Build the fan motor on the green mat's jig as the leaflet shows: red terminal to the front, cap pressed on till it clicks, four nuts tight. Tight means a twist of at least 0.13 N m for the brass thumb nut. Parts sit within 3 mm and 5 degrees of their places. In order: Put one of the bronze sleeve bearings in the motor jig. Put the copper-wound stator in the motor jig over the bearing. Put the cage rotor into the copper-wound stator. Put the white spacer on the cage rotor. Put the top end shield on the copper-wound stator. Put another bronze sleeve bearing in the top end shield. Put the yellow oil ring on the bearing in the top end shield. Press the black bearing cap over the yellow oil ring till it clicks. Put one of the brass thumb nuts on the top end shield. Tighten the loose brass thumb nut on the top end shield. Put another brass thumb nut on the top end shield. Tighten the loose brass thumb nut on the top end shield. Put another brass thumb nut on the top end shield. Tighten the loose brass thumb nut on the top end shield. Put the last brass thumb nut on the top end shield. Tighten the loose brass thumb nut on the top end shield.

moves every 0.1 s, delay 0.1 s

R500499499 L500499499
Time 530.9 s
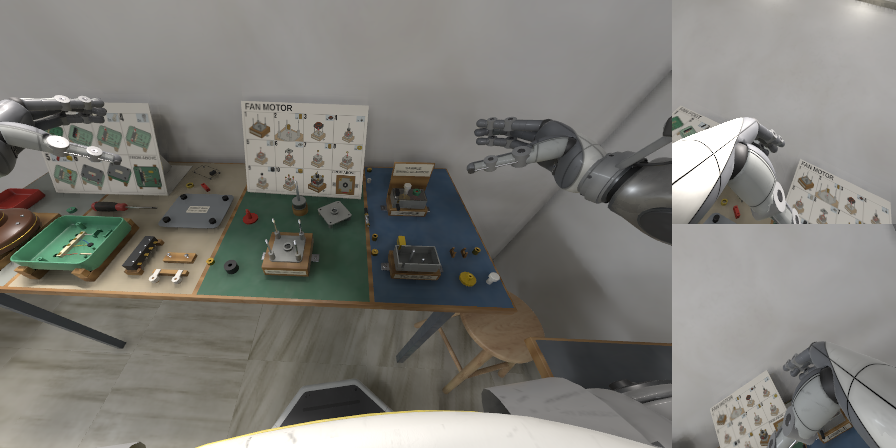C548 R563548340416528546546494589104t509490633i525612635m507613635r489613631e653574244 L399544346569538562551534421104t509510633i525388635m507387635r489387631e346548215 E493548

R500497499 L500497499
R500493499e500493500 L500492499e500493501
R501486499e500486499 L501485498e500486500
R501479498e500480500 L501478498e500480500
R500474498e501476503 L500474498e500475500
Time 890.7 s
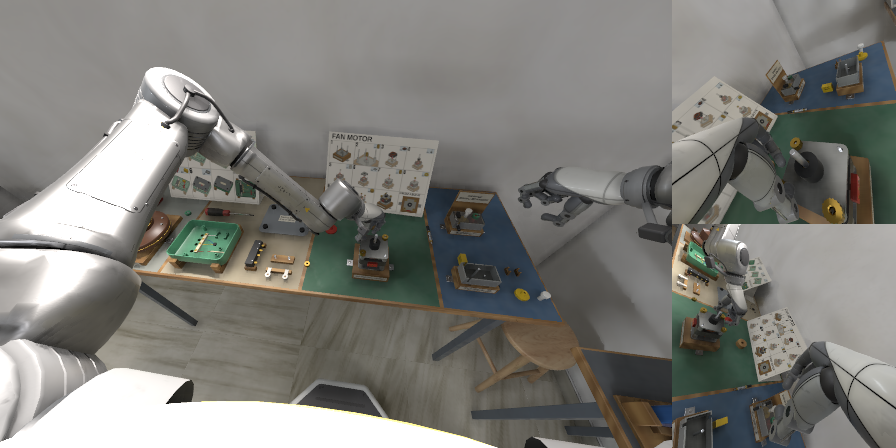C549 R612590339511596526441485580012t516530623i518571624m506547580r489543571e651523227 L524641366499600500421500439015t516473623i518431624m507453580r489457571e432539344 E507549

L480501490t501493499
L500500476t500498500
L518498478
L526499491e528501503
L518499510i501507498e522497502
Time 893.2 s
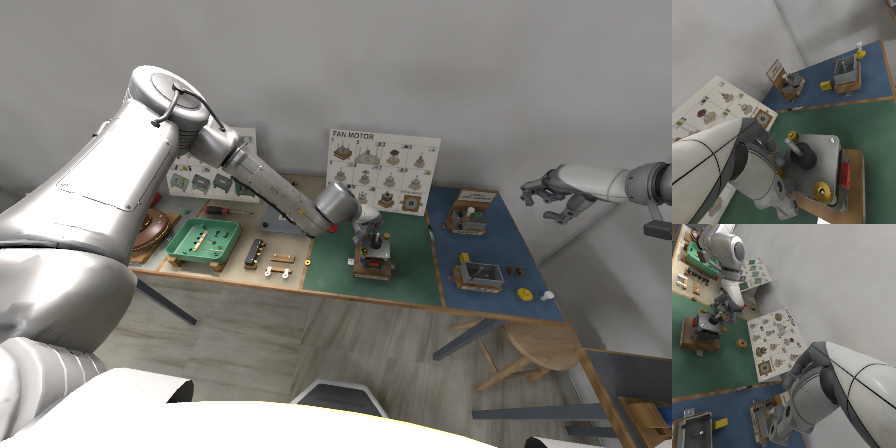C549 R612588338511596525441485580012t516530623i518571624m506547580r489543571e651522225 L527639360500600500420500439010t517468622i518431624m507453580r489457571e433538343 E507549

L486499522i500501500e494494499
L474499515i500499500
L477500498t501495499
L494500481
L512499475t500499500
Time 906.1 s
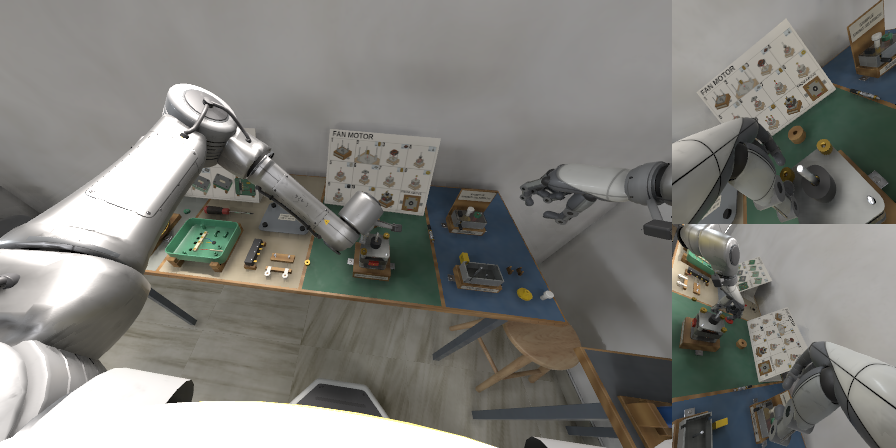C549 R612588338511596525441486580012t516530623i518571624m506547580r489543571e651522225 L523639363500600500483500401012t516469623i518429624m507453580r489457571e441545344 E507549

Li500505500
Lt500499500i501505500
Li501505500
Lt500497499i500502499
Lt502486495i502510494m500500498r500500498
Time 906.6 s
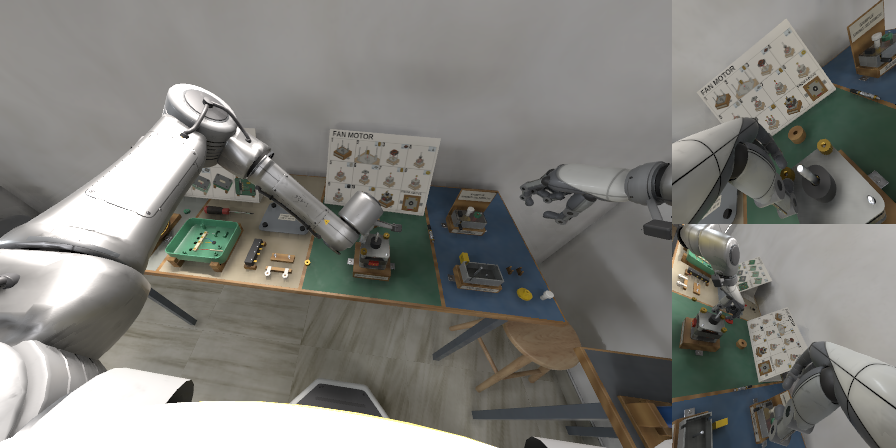C549 R612588338511596525441486580012t516530623i518571624m506547580r489543571e651522225 L523639363500600500483500401006t517467623i519435624m507453580r489457571e441545344 E507549

Lt503477491i504518489m500500496r500500497
Lt503474489i504522487r500500497
L500500499t503475490i500520489m500500497r500500497
Lt503475489m500500497r500500497
Lt504474488i501521488m500500497r500500497
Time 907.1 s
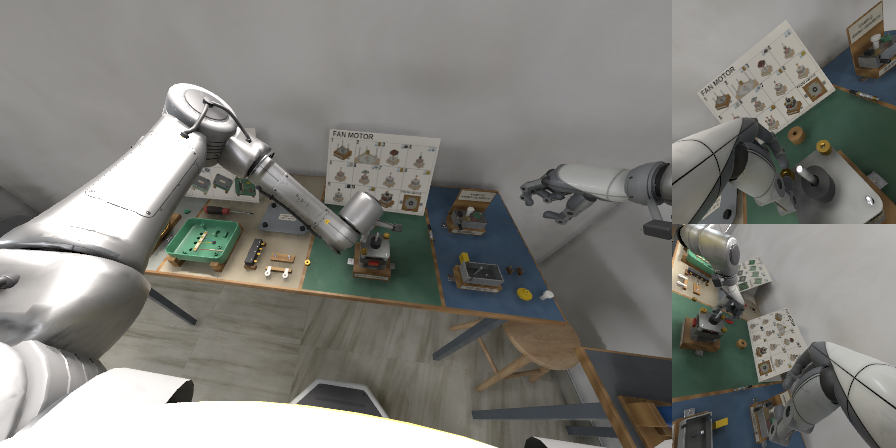C549 R612588338511596525441485580012t516530623i518571624m506547580r489543571e651522226 L524639363500600500483500402003t517465623i520437623m507453575r489457566e441544344 E507549

Lt504474488m500500497r500499497
L497501500500502500500t504474488m500500497r500499497
L497501500500509500500t504474488m500500497r500499497e495496500
L497501500500515500500t504474488m500500497
L497501500500518500500t504474488i504521488m500499498r500499498
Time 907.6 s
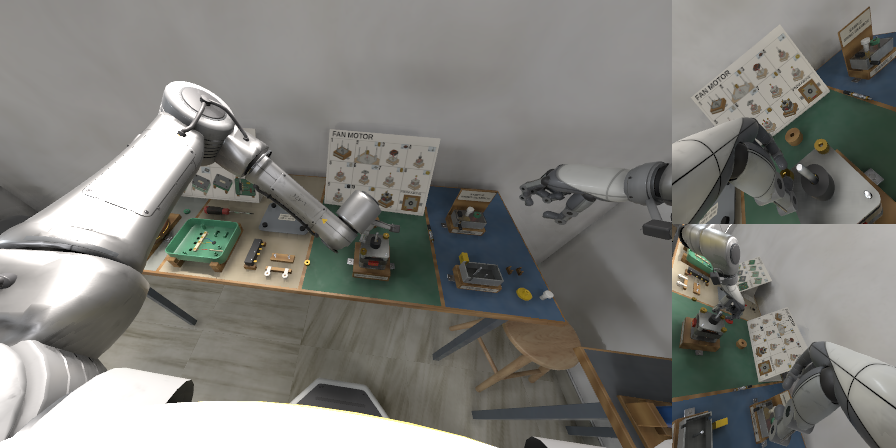C549 R612588338511596525441485580012t516530623i518571624m506547580r489543571e651522226 L524639363500600500471500404003t517465623i519437623m507453570r489455561e439543344 E507549

L497501500500519500500t504474488m500499498
L497501501500519500500t504474488m500499499r499498499e489496499
L497501501500520500500t504474488m500499499
L497501501500520500500t504474488
L497501501500519500500t504474488
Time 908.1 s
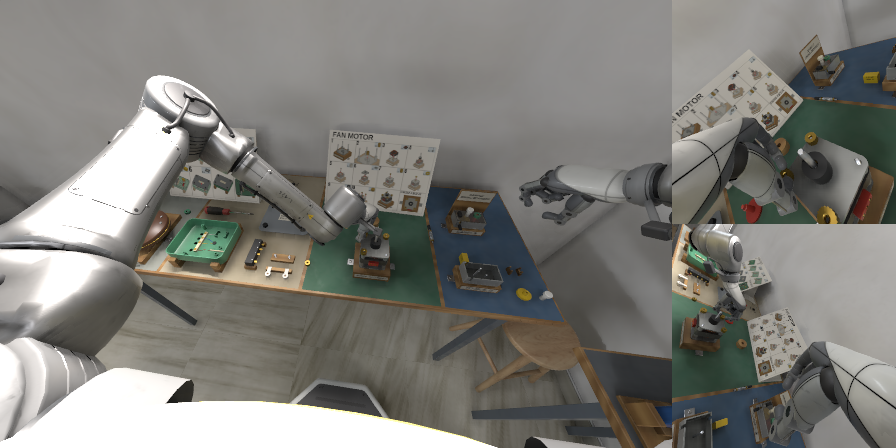C549 R612589338511596525441485580012t516530623i518571624m506547580r489543571e652522226 L524640363500600500441500419004t517464623i519437623m507452568r489453560e433541343 E507549

L497501501500519500500t504474488
L497502501500519500500t504474488e496495499
L498502501500520500500t504475488
L498502501500520500500t504475489
L498502500500519500500t504475489
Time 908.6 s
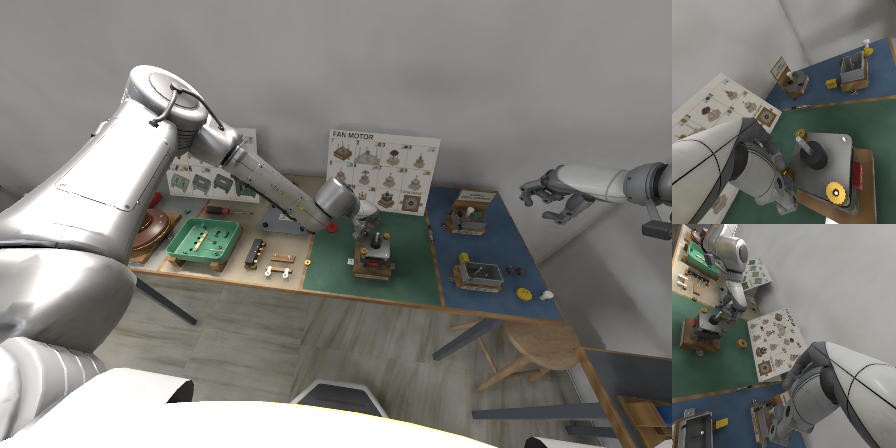C549 R612588338511596525441485580012t516530623i518571624m506547580r489543571e652522226 L524639363500600500417500444004t517464622i519436623m507451568r488453560e431538343 E507549

L498502500500519500500t504475489
L499502500500520500500t504475489
L499502500500520500500t504475489
L499503500500520500500t504476489
L499503499500520500500t503476489i504521488
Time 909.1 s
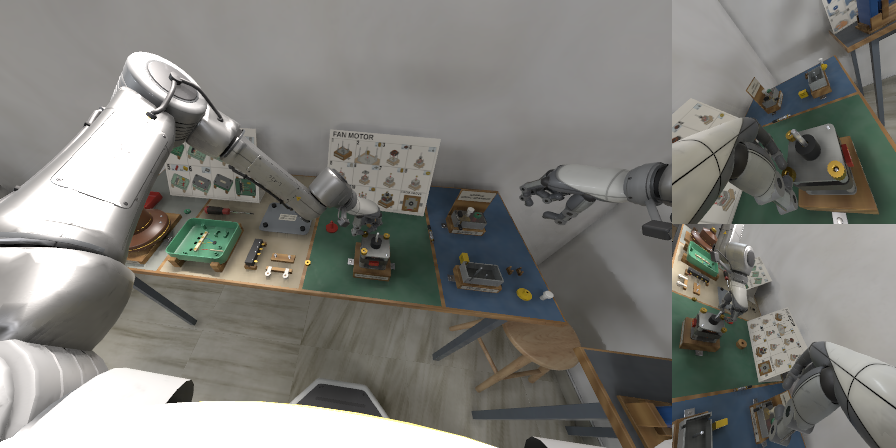C549 R612588338511596525441486580012t516530623i518571624m506547580r489543571e652522226 L524639363500600500403500474003t517463622i519436623m507451568r488453560e433533343 E507549

L499503499500520500500t504476489
L499503498500520500500t504476489
L499503497500520500500t504476489
L499503496500517501500t504476489
L499503496500510501500t504477489i504522487
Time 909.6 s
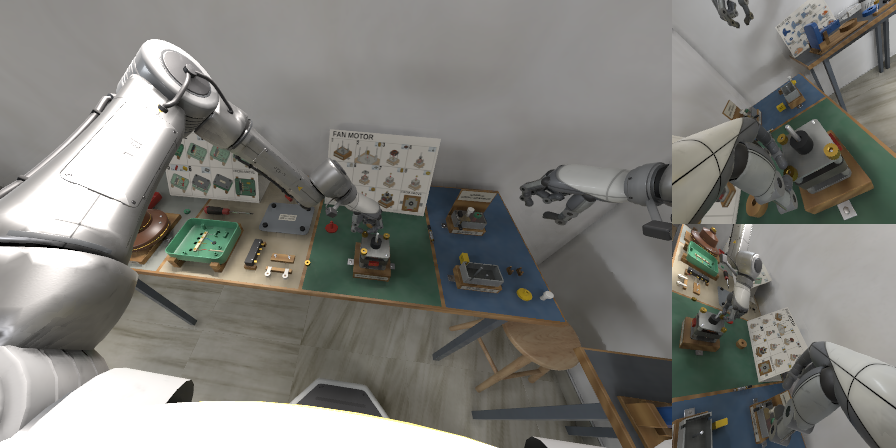C549 R612588338511596525441486580012t516530623i518571624m506547580r489543571e652522225 L524639364500600501400500506003t518463622i519436623m507451568r488453560e439530342 E507549

Lt504477489
Lt503476489
Lt504476489
Lt504476489
Lt504476489
L499499499500500500500t504476489
Lt503476489
Lt504477489
Lt504477489
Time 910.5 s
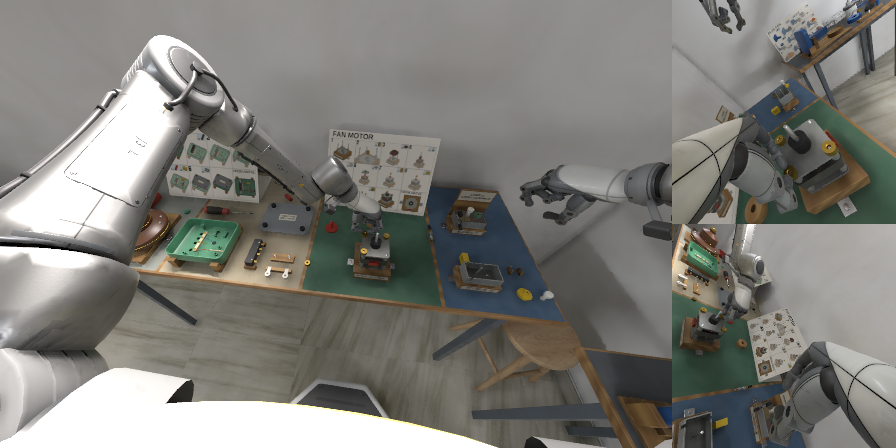C549 R612588338511596525441486580012t516530623i518571624m506547580r489543571e651522225 L524639364500600501400500509003t517463622i519436623m507451568r488453560e440530342 E507549

Lt502483493i503516492
Lt501495498i501505498
Lt500501500i500499500
hold
Lt500501500i500498500
Lt500502500
Lt499504500i499496500
Lt499505500i499495500m500501504r500502504
Lm500502507r500501505
Lm500502508r500501506
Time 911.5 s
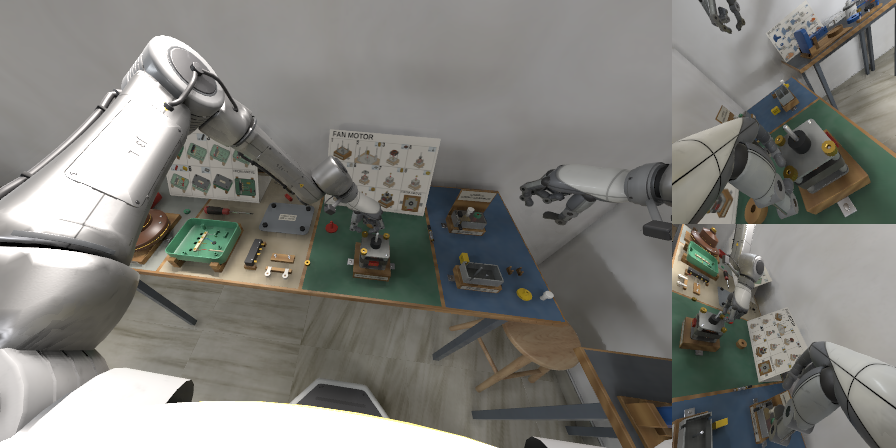C549 R612588338511596525441486580012t516530623i518571624m506547580r489543571e652522225 L524639364500600501400500509010t517468622i518430623m507453572r489455563e440530342 E507549

Lt500501500i500499500m500500507r501501506
Lm500499505r501501505
Lr500501504
Lr500501502
Lm500500501
hold
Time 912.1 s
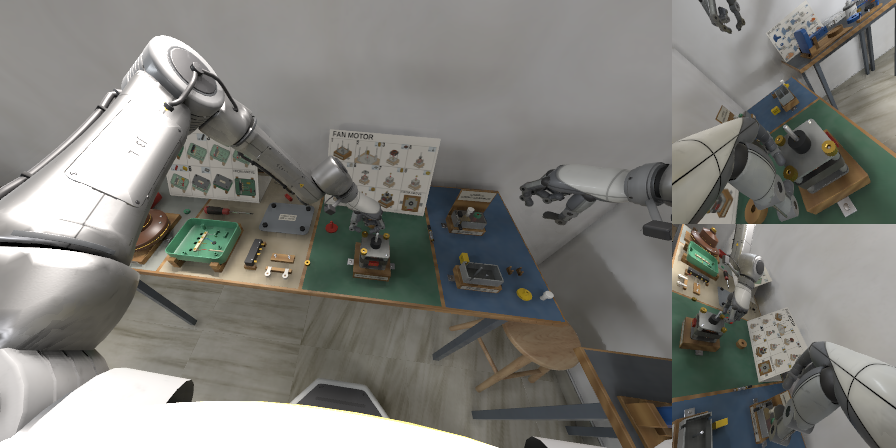C549 R612588338511596525441486580012t516530623i518571624m506547580r489543571e651522225 L524639364500600501400500509012t516469622i518429623m507453580r489456571e440530342 E507549

L499499497
L498497496
L498490497500501500500
L499484498
L499483499
L499485499
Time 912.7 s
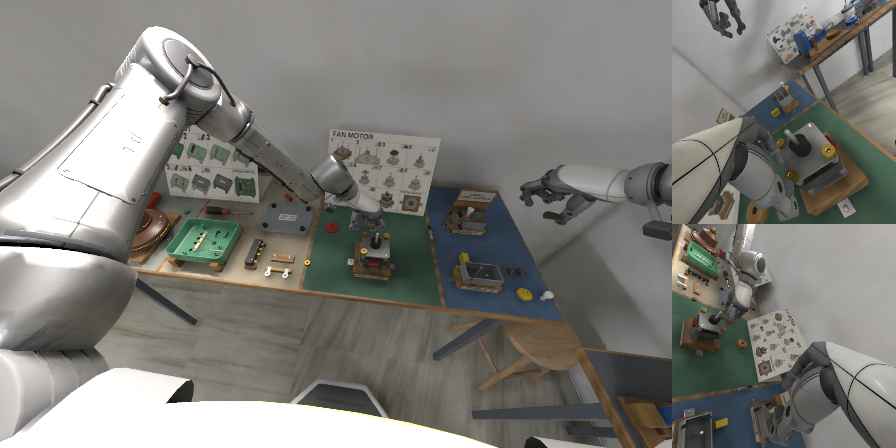C549 R612588338511596525441486580012t516530623i518571624m506547580r489543571e652522225 L524635363500600501401500510012t516469622i518429623m507453580r489456571e440525341 E507549

L499491499
hold
hold
L499498499t500501500
L499489499t499503500i499497500
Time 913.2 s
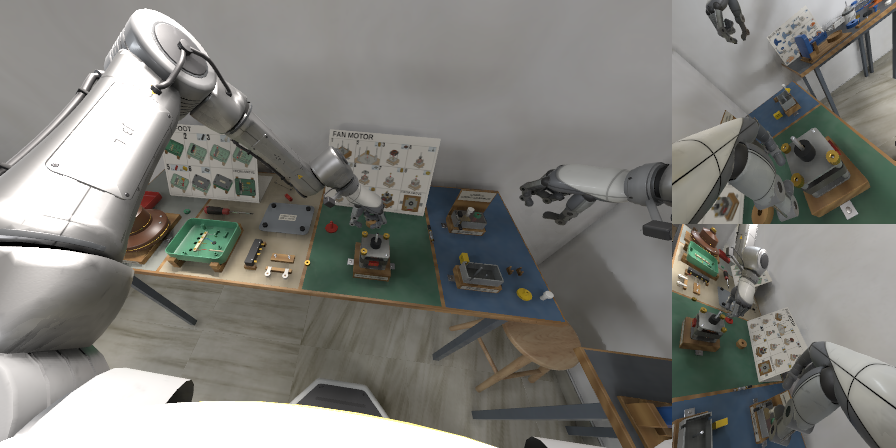C549 R612588338511596525441486580012t516530623i518571624m506547580r489543571e652522225 L524632363500600500401500510012t516469622i518429623m507453580r489456571e440523341 E507549

L498479499500498500500
L494472498501493499500i500498500
L488472497503489497500
L478485495506486495500
L470503493508486494500
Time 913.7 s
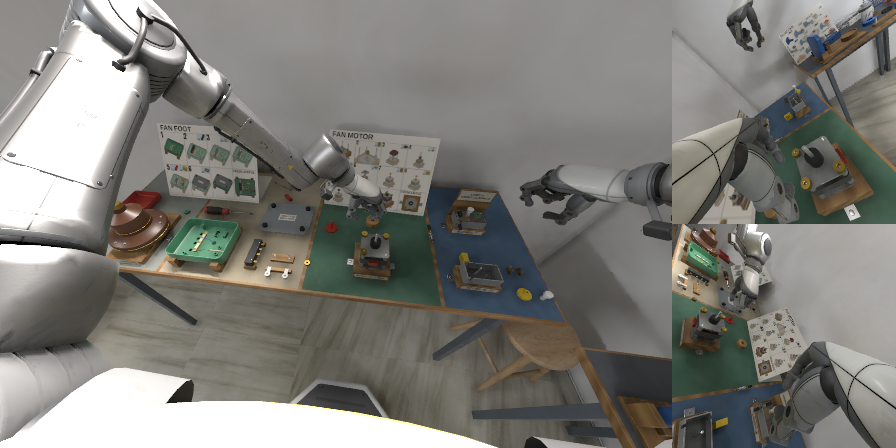C549 R612588338511596525441485580012t516530623i518571624m506547580r489543571e651522225 L519621362503600505400503496016t516472622i518426624m507453580r489456571e428517338 E507549

L468515493509486493500
L470520493509486492500
L470522493507485493500
L467524493505484495500
L466526493502483496500
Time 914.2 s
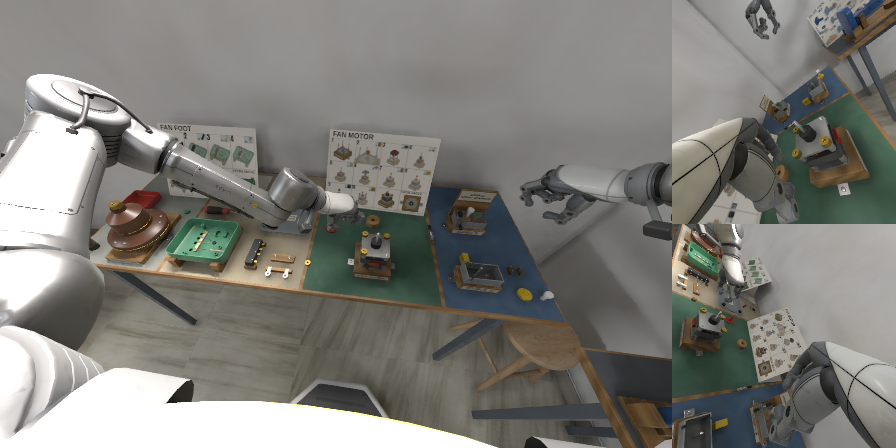C549 R612588338511596525441485580012t516530623i518571624m506547580r489543571e652522225 L504630360510597520406516471016t516472622i518426624m507453580r489456571e398544332 E507549

L465528493500482497500e468542480
L466528494498482498500e475532482
L467526494496483499500
L470524495492485501500
L472521496490486502500
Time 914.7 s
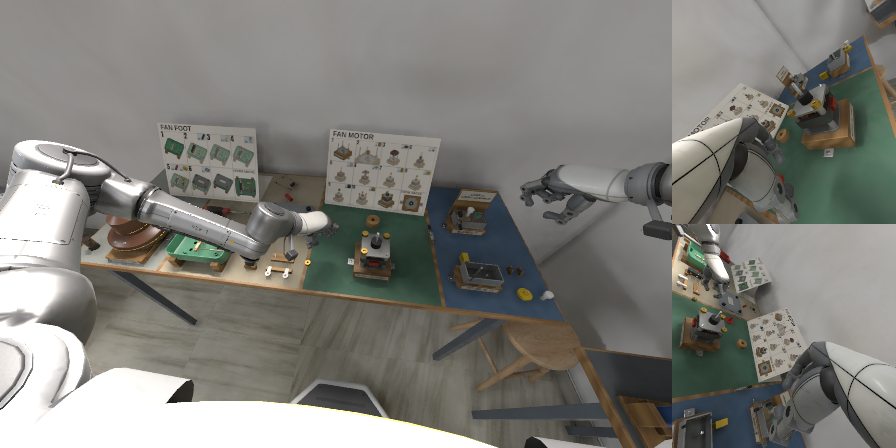C549 R612588338511596525441486580012t516530623i518571624m506547580r489543571e652522225 L487644357507598517420515443016t516472622i518426624m507453580r489456571e385558323 E507549

L474521496489486503500
L473521496490485503500
L474519496492487502500
L478515496495489501500e495504495
L485510497498492501500
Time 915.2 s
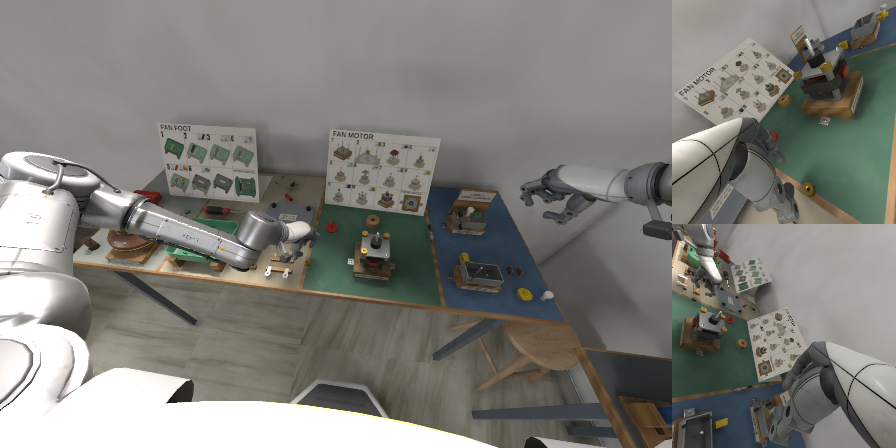C549 R612588338511596525441486580012t516530623i518571624m506547580r489543571e652522225 L474654355502600502435502424016t516472622i518426624m507453580r489456571e381560320 E507549

L491507498499495501500
L495503499
hold
hold
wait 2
L503504498
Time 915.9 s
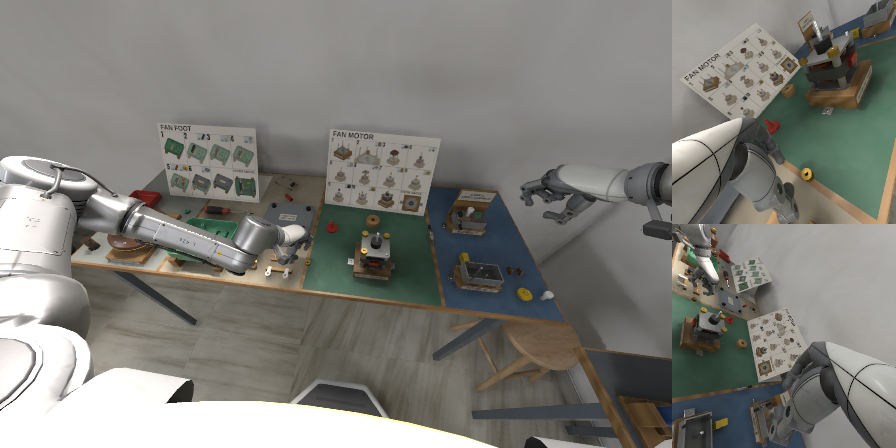C549 R612588338511596525441486580012t516530623i518571624m506547580r489543571e652522226 L472656355500600501439501421016t516472622i518426624m507453580r489456571e381561319 E507549

L507510497
L509517497
L509520497501499499500
L506520498
L501517499
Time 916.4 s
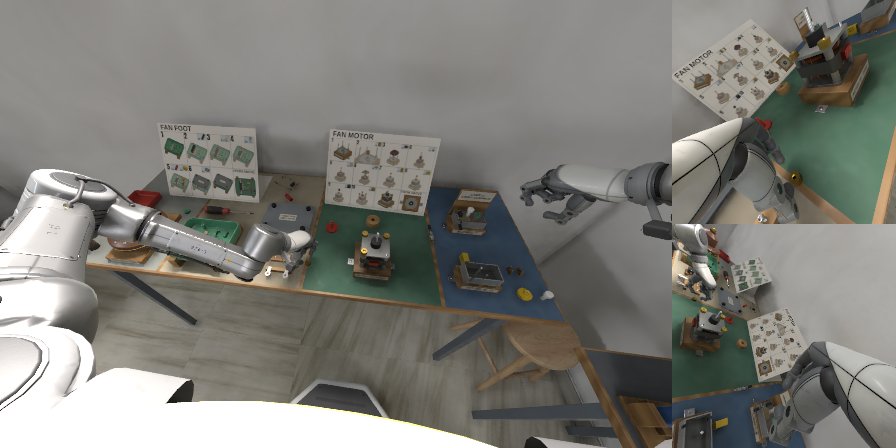C549 R612588338511596525441486580012t516530623i518571624m506547580r489543571e652522225 L476665354501600501439502421016t516472622i518426624m507453580r489456571e384570320 E507549

L500512499
L499508499
hold
hold
hold
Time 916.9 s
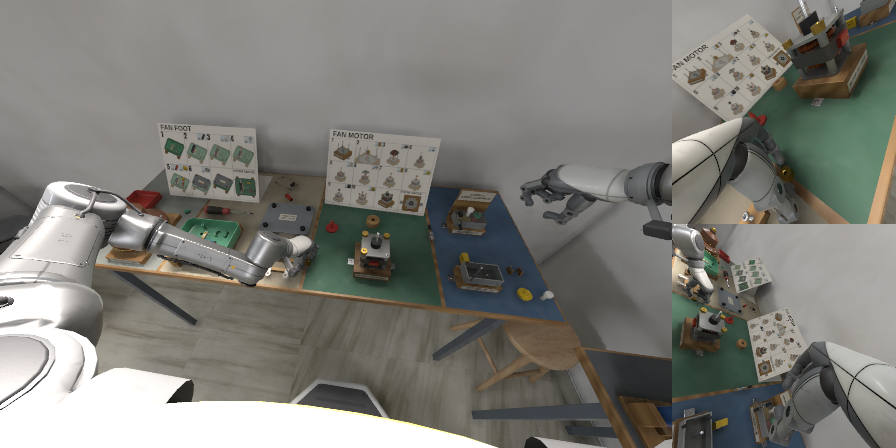C549 R612588338511596525441486580012t516530623i518571624m506547580r489543571e652522226 L476669354501600501439502421016t516472622i518426624m507453580r489456571e385574319 E507549

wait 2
Lt501496500i500503500
Lt501495500i500505500
Lt501495500
Lt501495500i501505500
Lt501495500i501505500
Lt501495500i501505500
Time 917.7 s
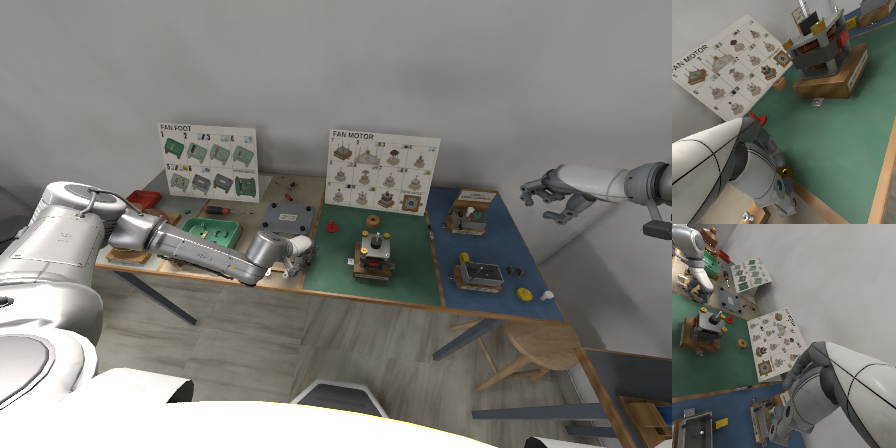C549 R612588338511596525441486580012t516530623i518571624m506547580r489543571e652522226 L476669354501600501439502421006t517465623i518433624m507453580r489456571e385574319 E507549

Lt500498499i500502499
Lt500496498i500504497m500500498r500500498
Lt500495498m500500496r500500497
Li501505498r500500497
Lm500500497r500500497
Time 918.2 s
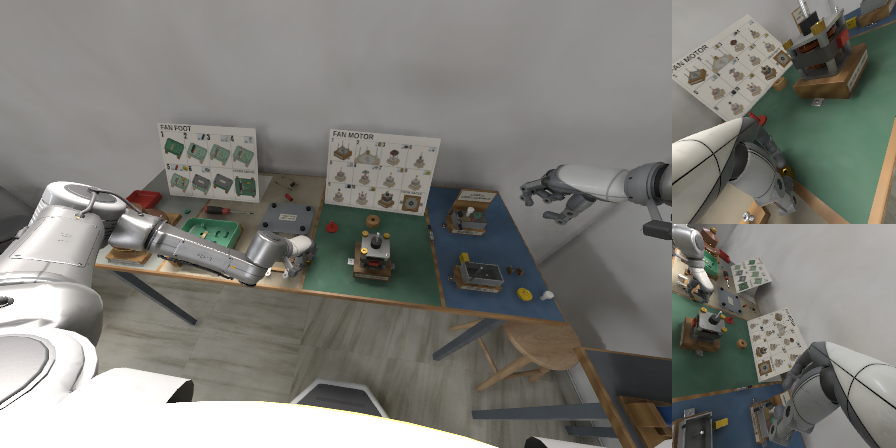C549 R612588338511596525441486580012t516530623i518571624m506547580r489543571e652522226 L476669354501600501439502421005t517464622i518434623m507453577r489456568e385574319 E507549

Lt500495499m500500497r500500497
Lt500495499m500500497r500500497
L499494499m500500497r500499497e502492504
L499484499m500500497e501485505
L502472499501500500500
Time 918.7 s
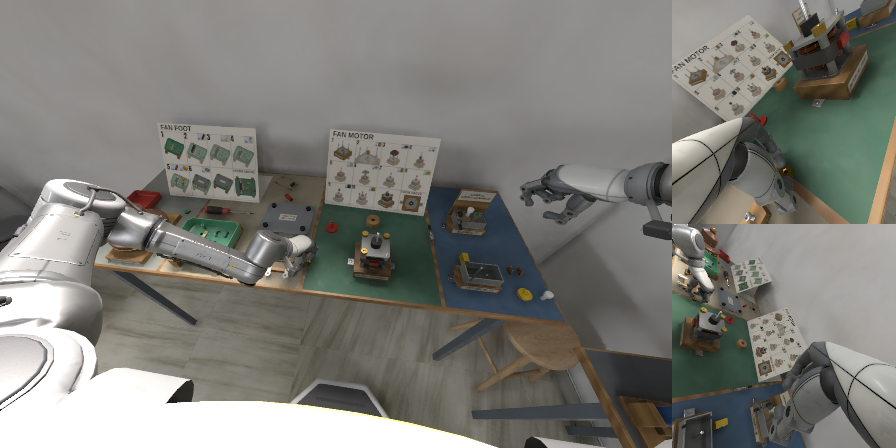C549 R612588338511596525441486580012t516530623i518571624m506547580r489543571e652522225 L476666354501600502439502421005t517464622i519434623m507453572r489456564e385571320 E507549

L507462497504500499500m500499498r500499498
L516458495508500497500
L526460492513500495500e505502503
L535465490515500493500
L540470490515499492500
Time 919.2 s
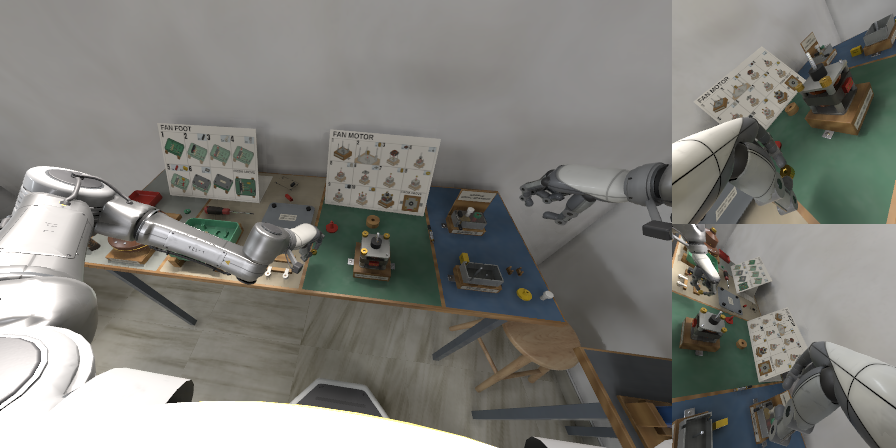C549 R612588338511596525441486580012t516530623i518571624m506547580r489543571e652522226 L486647352508598518440519422005t517464622i519434623m507452570r489455562e385568321 E507549

L543472490511499492500e524521512
L545472491505500494500e532510519
L547471491501500496500e538500524
L547470492499500497500
L546470492496500499500
